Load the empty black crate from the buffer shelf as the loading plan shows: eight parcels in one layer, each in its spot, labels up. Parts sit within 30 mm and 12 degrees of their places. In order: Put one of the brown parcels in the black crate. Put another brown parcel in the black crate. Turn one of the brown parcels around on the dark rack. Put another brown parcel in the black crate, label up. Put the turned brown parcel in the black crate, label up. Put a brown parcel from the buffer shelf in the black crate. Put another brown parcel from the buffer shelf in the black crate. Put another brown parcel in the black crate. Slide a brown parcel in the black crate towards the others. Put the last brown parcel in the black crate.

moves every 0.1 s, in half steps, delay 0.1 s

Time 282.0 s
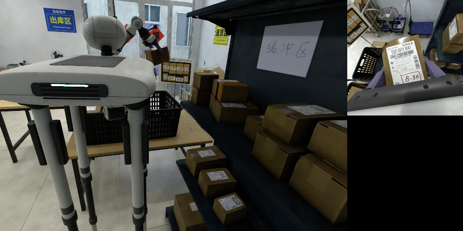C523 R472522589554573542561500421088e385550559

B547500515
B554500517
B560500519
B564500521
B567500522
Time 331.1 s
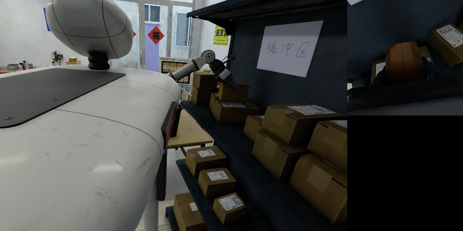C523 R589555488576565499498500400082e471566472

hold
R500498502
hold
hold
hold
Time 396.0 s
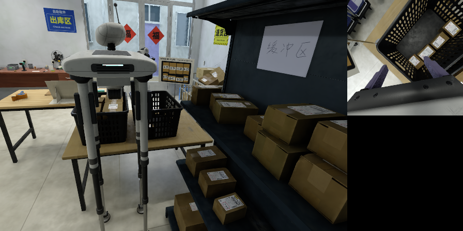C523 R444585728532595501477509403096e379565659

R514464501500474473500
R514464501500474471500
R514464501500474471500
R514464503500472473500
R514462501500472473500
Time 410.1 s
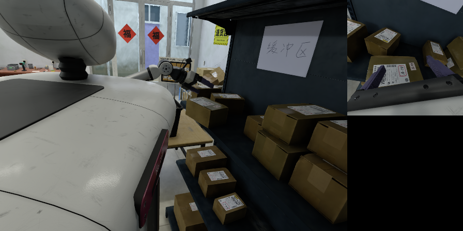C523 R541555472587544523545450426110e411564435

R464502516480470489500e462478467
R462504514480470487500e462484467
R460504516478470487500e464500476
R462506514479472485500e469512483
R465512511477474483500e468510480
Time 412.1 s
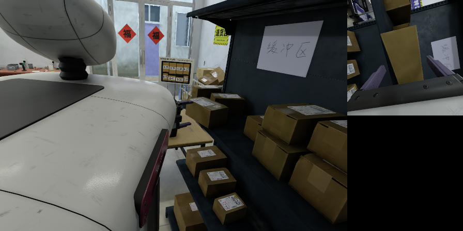C523 R527585466584499554500400499110e397625427

hold
R511498507
R520496513
R525498516
R529500517e526492522
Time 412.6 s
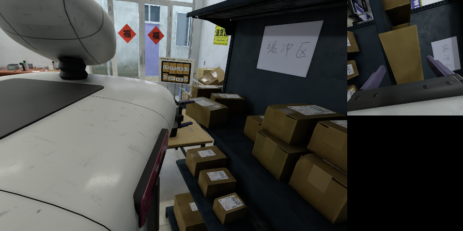C523 R531585468584500554500400499110e401625429

R529500519
R529498517
R523498515
R518500510e524514510
R509502504
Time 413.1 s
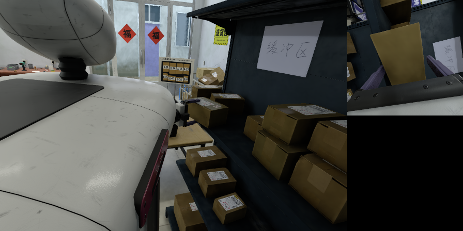C523 R537585472584500554500400499110e407624434

hold
hold
hold
R500500500498500500460
R500500500498500500460
R500498500500500500460
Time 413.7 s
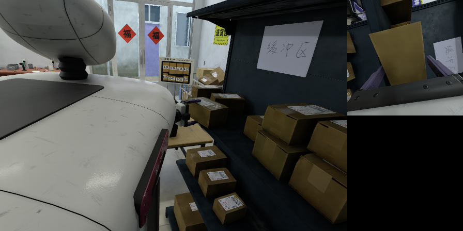C523 R538585473584500554500400500110e409626434

hold
R500500500500500500460
R500500500500500500460
R500500500500500500490
R500500500500500500490
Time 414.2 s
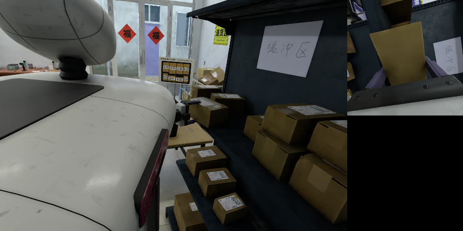C523 R538585473584500554500400500093e409626434

R498492500500500500490
R492476498
R481456494499504504500
R466440486498514508500e444402494
R459432483496520509500e425372479
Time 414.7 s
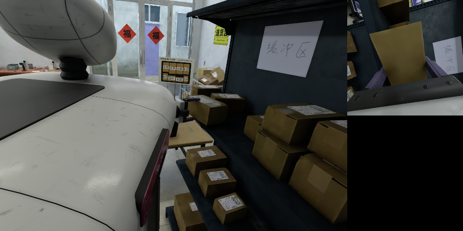C523 R534578471587505549505400502093e402613434

R459436483496522509500e430366464
R463444483496522509500
R466450486496518509500e466432468
R470458489497514505500e485482484
R483474494498510502500e493500494
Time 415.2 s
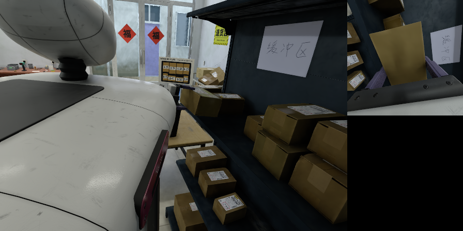C523 R526566467593518533517402505093e390588426

R494488499
hold
hold
hold
B503500501
B508501502
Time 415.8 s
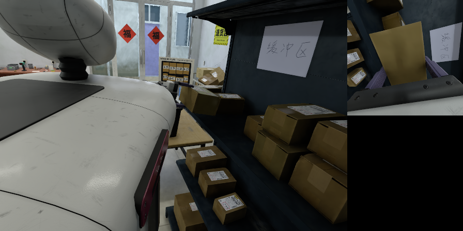C523 R524564466594519530518402505093e390587426

B514501504
B519501506
B524502507
R500498500501500496500 B529502508
B534503510
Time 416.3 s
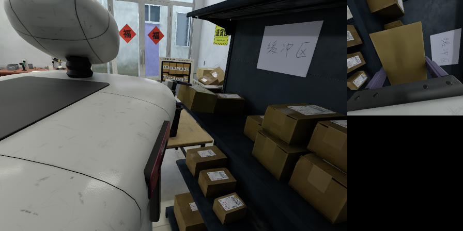C523 R522564477593519532518402506093e387587436

R500498502501500496500 B538503512
B543503513
R498496500501500496500 B548504514
B552504515
B555505516
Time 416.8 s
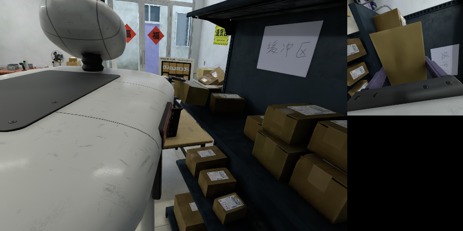C523 R514564504592518536517402506093e381588457

B559505518
R500496500501500496500 B562505519
B565505519
B567506520
R498496500 B570506521
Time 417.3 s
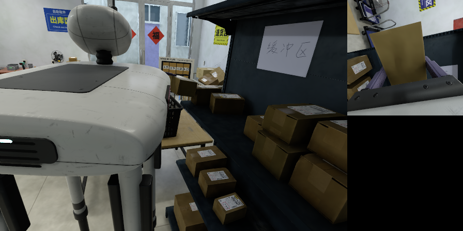C523 R501564542589517542516402507093e372588486

B571506521
B573506521
B574507522
B575507522
B574507522
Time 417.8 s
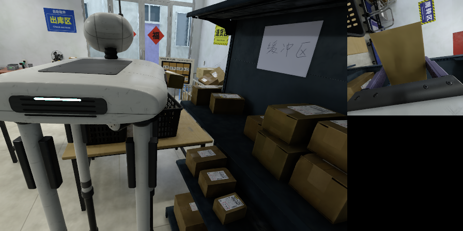C523 R482564585585517549515402508093e357588519

B574506522
B574506522
B573506522
B571506522
B570506521
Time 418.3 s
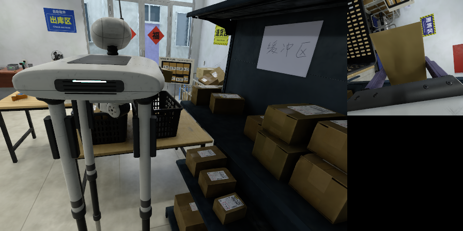C523 R459564627581517556514402510093e341588551

B568506520
B565506519
B562505518
B559505517
B555505517
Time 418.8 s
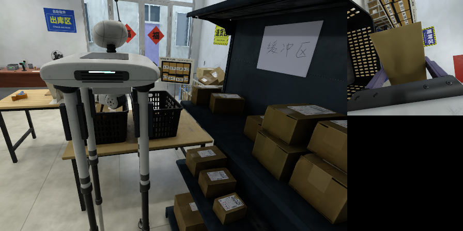C523 R436564663577517562514402511093e324588578

B551504516
B548503514
B544503512
B539503511
B533503510
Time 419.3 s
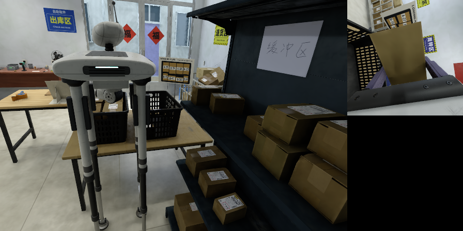C523 R418564688573517566513402511093e311588596

B528502509
B524502507
B519501506
B513501504
B508501502
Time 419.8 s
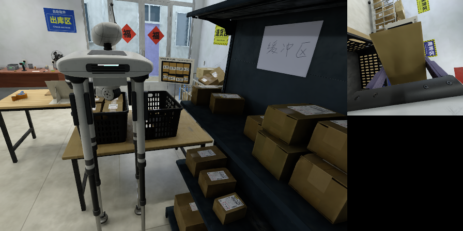C523 R407564701571517568513402512093e304588605

hold
hold
hold
hold
hold
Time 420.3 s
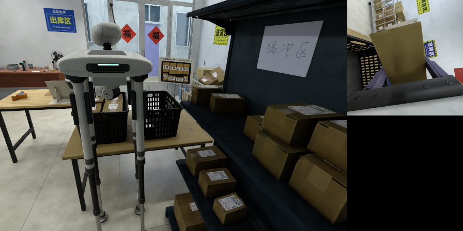C523 R407564701571517568513401512093e304588605

R500506498502510500500
R503514495503520505500
R503522495505528505500
R503524495505534505500
R504526491505536507500
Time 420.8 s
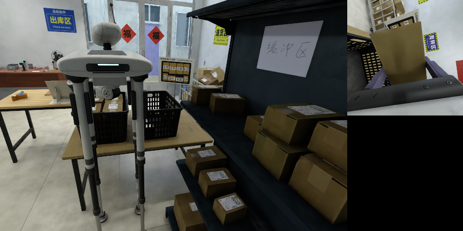C523 R407568700581520556519402508093e306602612

R504528491505536507500
R504526491505536507500
R504526493504534509500
R502528492504534509500
R502528490503536507500
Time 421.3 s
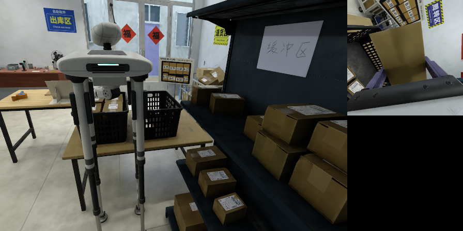C523 R408576698592528526530405496093e313611623

R502528490503536507500
R500528492504534509500
R500526492504534509500
R500526492502536509500
R500528492502536509500
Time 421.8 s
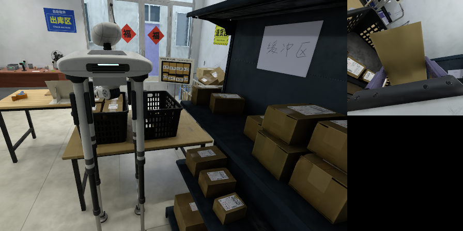C523 R408584696593537495536408482093e321611633

R498528491502534509500
R498528491502534509500
R498528491502536509500
R495528493502536509500
R495528493502534509500
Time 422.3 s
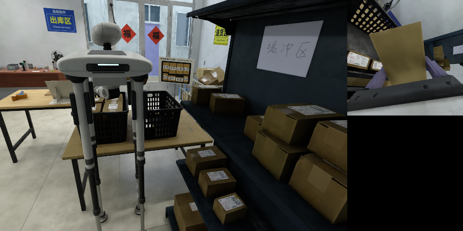C523 R407593694581547466536413467093e329607642

R495526493502534509500e526466528
R495526493502536511500e523452524
R495526495502536511500e524444522
R495528495502534509500
R497528493502534509500
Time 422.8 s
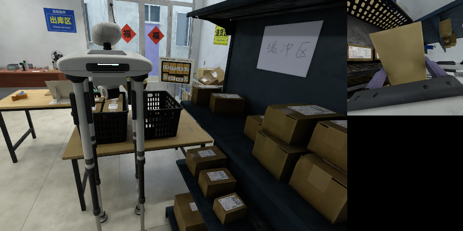C523 R406601692560556443531418452093e336597649

R507526489502536511500e532424520
R524524483502534511500e535404518
R545520473502530511500e541432517
R571514465501522506500e545458520
R591506461499512504500e543478520
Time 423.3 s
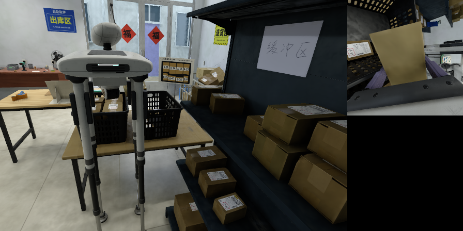C523 R413609687534562429522422442093e346581654

R598498456500506502500e544490522
R600496455498504502500e548494523
R600496457498504502500e550496522
R600496457498504500500e553496520
R600494455498504500500
